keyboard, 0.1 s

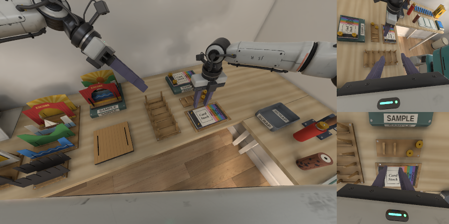R 155 454 380, 0 100 0, 97 0 23, 41. L -92 281 322, 66 74 -12, 32 -42 -85, 60. Base. Head -2 54. Camera 503, 0 81 59, 100 0 0

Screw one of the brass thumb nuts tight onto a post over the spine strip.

R> d8 f2 w17 e1
